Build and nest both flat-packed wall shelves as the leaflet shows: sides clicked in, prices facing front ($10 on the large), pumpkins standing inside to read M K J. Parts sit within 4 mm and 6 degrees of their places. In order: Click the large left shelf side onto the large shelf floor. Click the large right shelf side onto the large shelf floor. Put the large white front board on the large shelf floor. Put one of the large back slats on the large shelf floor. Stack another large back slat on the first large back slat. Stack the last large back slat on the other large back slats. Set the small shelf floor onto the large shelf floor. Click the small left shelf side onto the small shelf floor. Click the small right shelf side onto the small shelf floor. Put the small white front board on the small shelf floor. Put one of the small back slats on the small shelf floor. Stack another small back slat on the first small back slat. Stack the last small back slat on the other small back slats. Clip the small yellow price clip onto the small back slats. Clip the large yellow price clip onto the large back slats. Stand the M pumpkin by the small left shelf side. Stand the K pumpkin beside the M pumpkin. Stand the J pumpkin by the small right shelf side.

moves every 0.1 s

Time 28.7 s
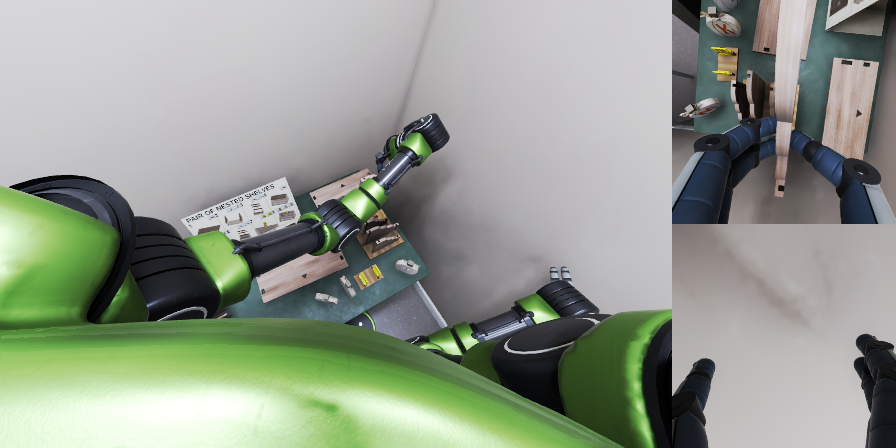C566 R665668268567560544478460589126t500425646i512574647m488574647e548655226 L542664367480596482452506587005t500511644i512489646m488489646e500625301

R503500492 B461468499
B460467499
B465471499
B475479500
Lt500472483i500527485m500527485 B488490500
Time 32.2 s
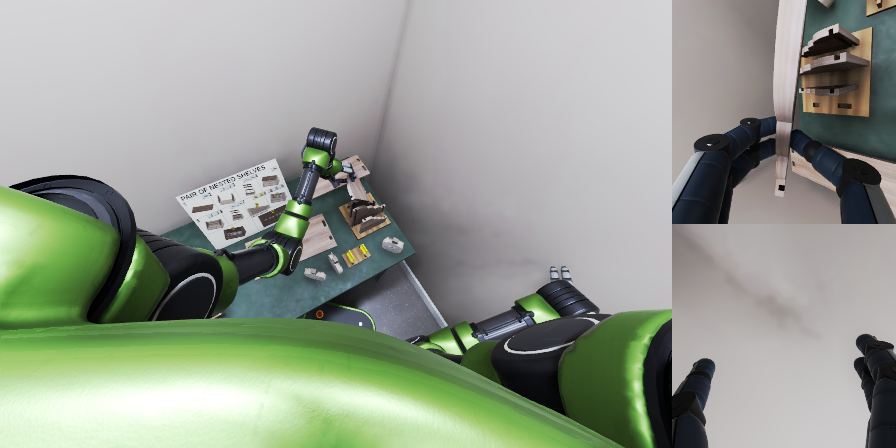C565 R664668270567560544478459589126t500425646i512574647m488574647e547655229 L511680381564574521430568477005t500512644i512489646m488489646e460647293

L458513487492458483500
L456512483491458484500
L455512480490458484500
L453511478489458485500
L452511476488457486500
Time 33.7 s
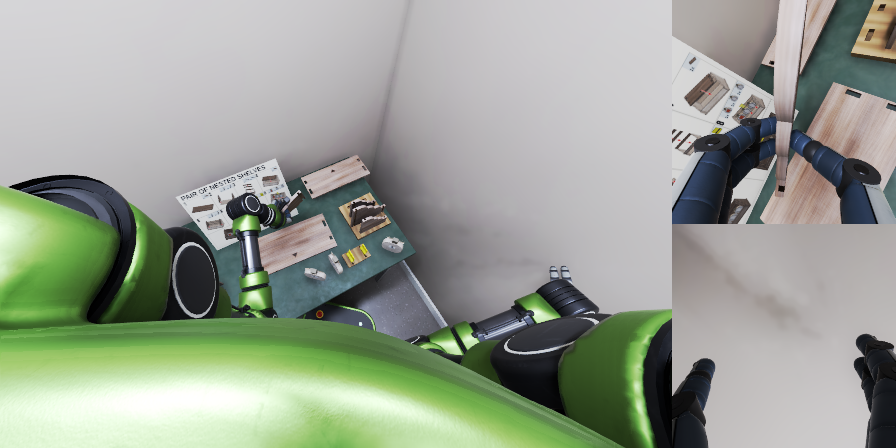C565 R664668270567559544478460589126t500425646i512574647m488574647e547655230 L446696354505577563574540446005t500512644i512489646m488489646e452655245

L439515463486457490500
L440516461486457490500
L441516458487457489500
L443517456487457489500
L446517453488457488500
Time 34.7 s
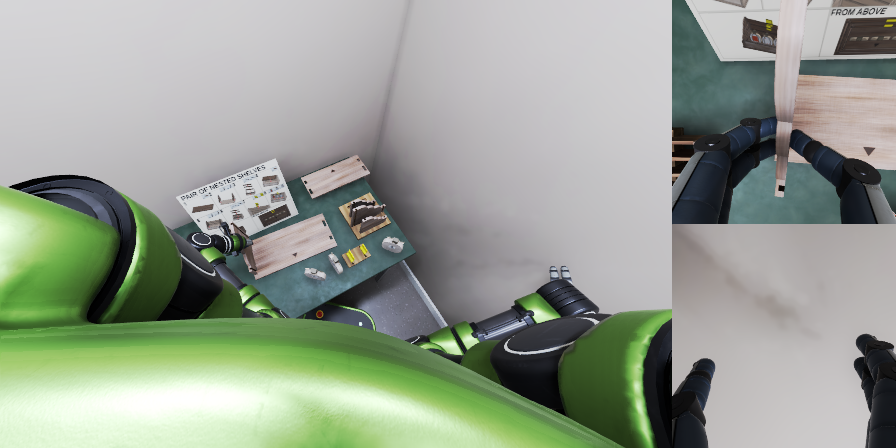C565 R664668270567559544478459589126t500425646i512574647m488574647e547655230 L405713321484596522591506540005t500512644i512489646m488489646e463654245

L495526494
L498514498
L499505499500499501500
hold
hold
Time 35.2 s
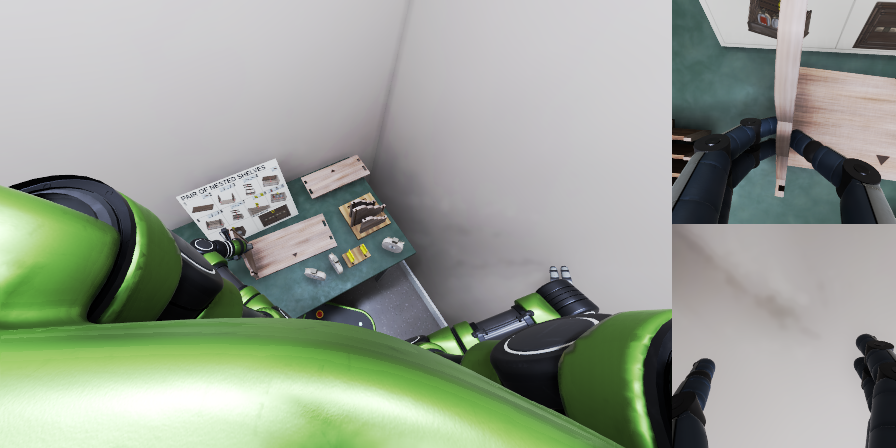C565 R664668270567559544478460589126t500425646i512574647m488574647e548655230 L404720319483596520589506544005t500512644i512489646m488489646e463654245

hold
L499502501499500503500
L498504503499499505500
L498505503499500505500
L499504501500502503500
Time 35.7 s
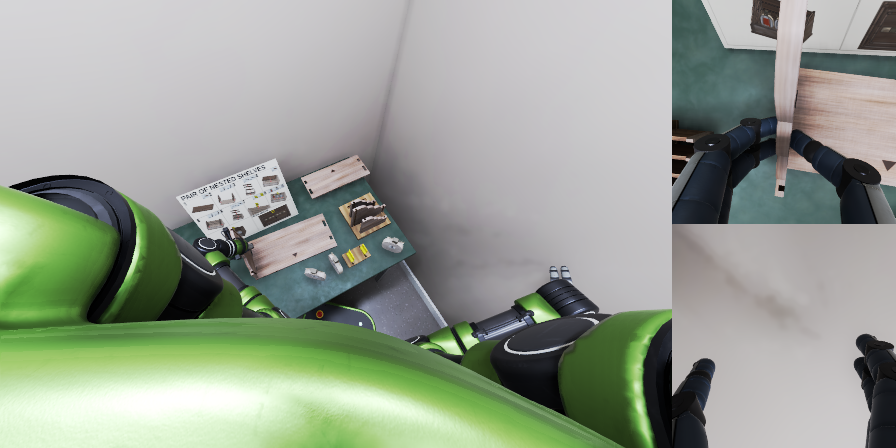C565 R664668270567559544478460589126t500425646i512574647m488574647e548655230 L403721320479596519589510545005t500512644i512489646m488489646e463654245

hold
L500501499
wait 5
L500499500
hold
L500500500
hold
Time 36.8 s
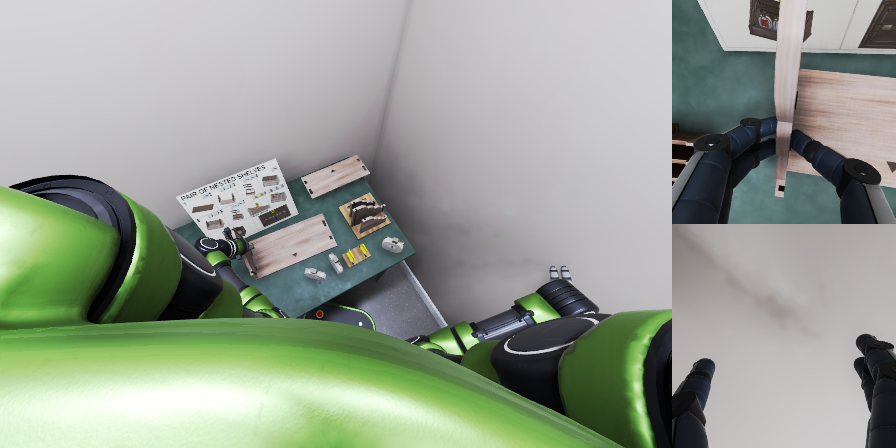C565 R664668270567559544478460589126t500425646i512574647m488574647e547655230 L403722320479596520590511543005t500512644i512489646m488489646e463654245

hold
L500499499
hold
L501499499
L503499500
L503499501
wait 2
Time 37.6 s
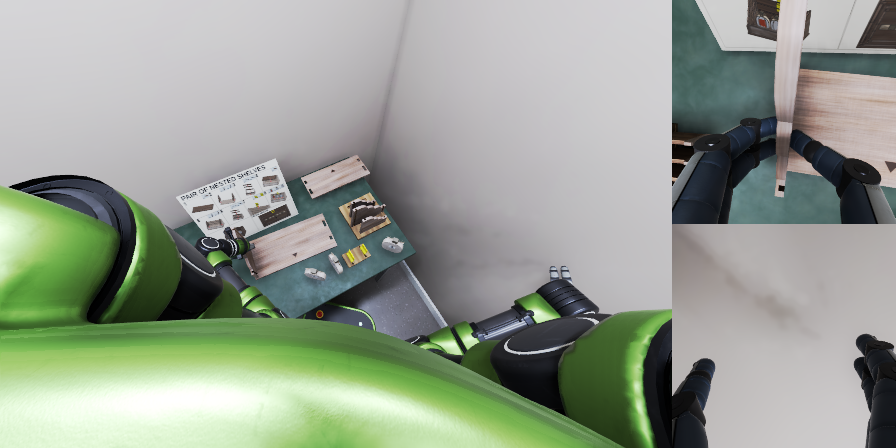C565 R664668270567559544478460589126t500425646i512574647m488574647e547655230 L404722321479596520590511543005t500512644i512489646m488489646e463654244

hold
hold
hold
L499500498501500499500
hold
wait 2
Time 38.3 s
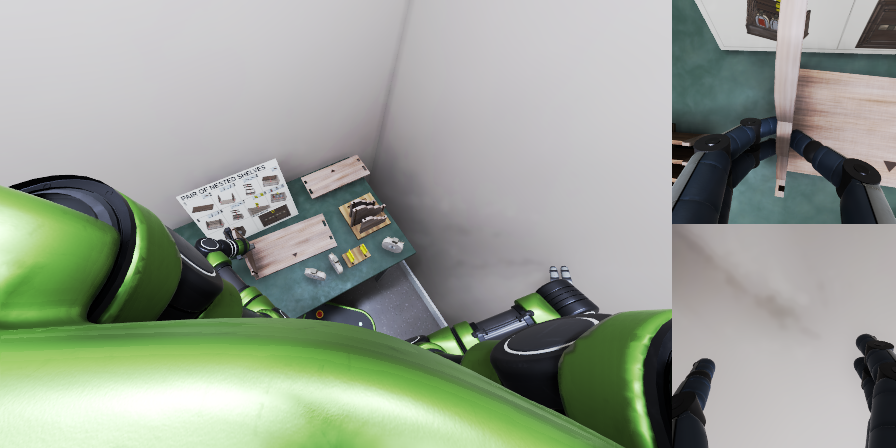C565 R664668270567559544478460589126t500425646i512574647m488574647e547655230 L404722320480596521590510543005t500512644i512489646m488489646e463654244

hold
L499499499500500501500
hold
hold
L499499499
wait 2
L500498499500499499500
hold
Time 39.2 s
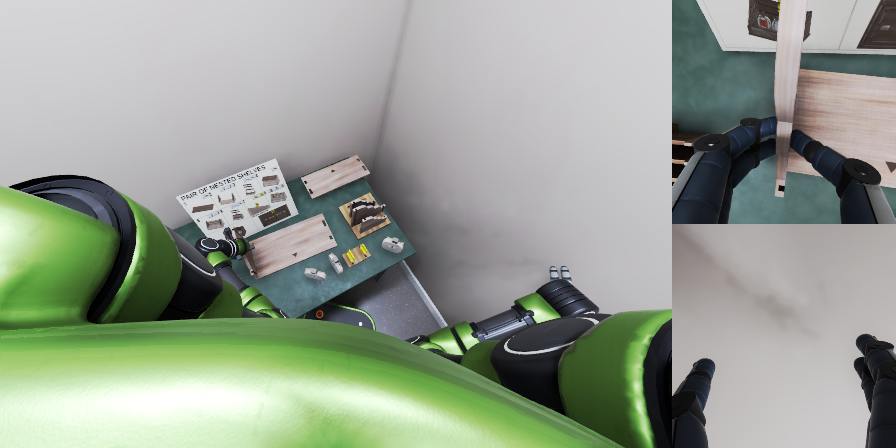C565 R664668270567559544478460589126t500425646i512574647m488574647e547655230 L404722320479596520590511543005t500512644i512489646m488489646e463654244

L500498500500500498500
L499500500500502499500
hold
L499500499
Lt500474486i500528483
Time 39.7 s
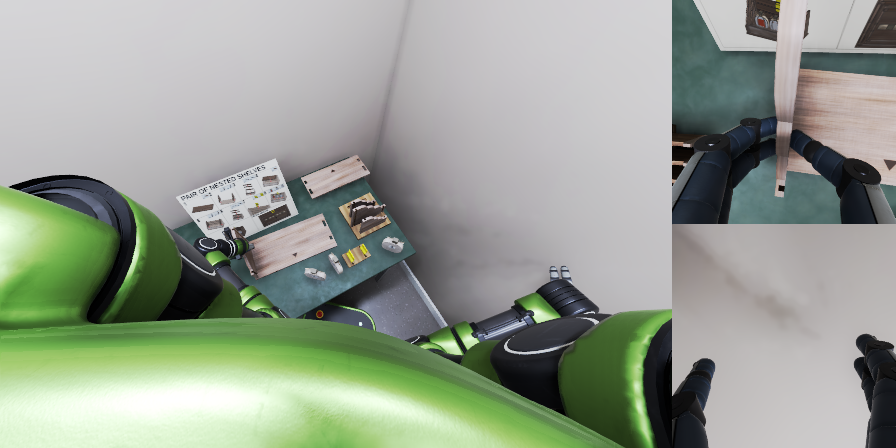C565 R664668270567559544478460589126t500425646i512574647m488574647e548655230 L404722320480596520590510542005t500512644i512489646m488489646e462654245

hold
hold
L500500499501500500500
hold
hold
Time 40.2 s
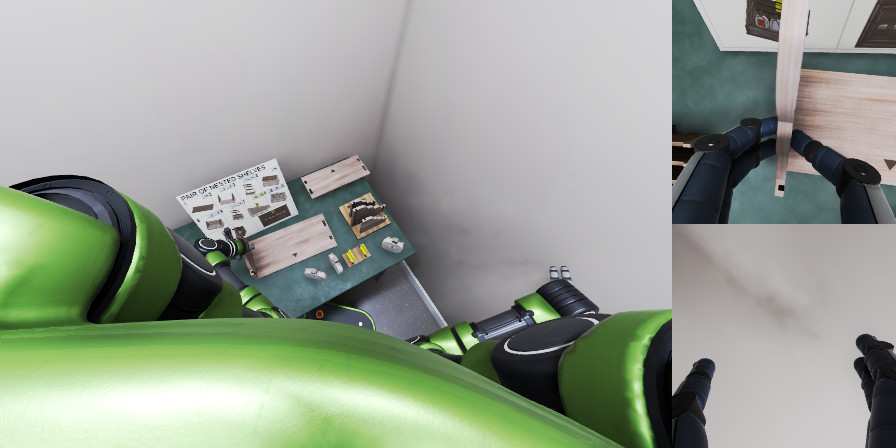C565 R664668270567559544478460589126t500425646i512574647m488574647e547655230 L403722320480596521590509542005t500512644i512490646m488490646e462654245

hold
L501501500
L501504500
L501506500
L501506499
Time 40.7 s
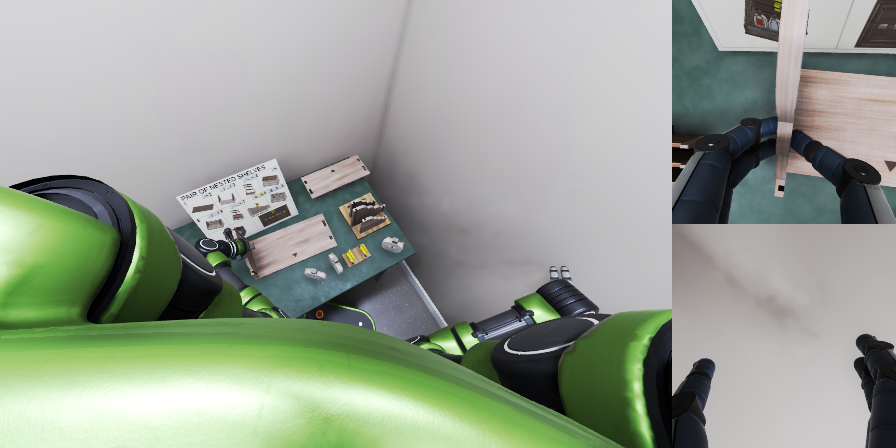C565 R664668270567559544478459589126t500425646i512574647m488574647e547655230 L404723321480596521590509542005t500512644i512490646m488490646e462654245

L501506499
hold
hold
hold
L500500500
L500495500
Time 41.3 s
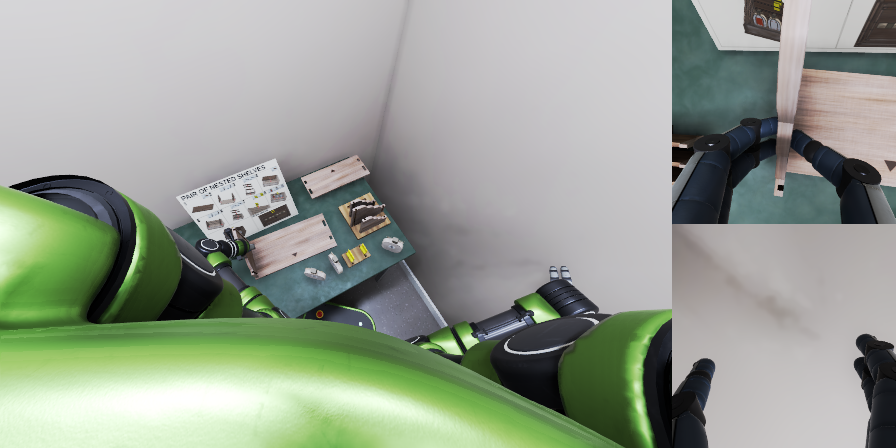C565 R664669271567559544478459589126t500425646i512574647m488574647e547655230 L404723321480596522590509542005t500512644i512490646m488490646e462654245

L500490500500500500500
R499499500 L500486499
L500487499
L501492498
hold
